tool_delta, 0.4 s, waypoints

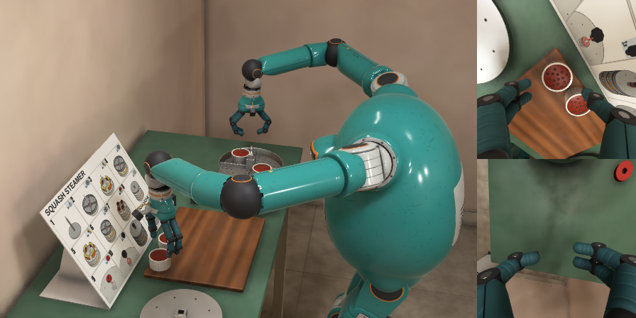R 57 994 1937, -1 100 0, -100 -1 -9, 45, tips 0 -32 130, 12 31 131, -12 31 131. L -182 1011 1341, 0 100 0, -61 0 79, 78, tips 0 48 146, 12 -47 147, -12 -47 147. Base. Camera 1097, 1 49 87, 100 -2 0

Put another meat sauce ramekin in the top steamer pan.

R500499499500499499501t500499500i500500500m500500500 L504501510500501500501t500500500i500500500m500500500 B500500500
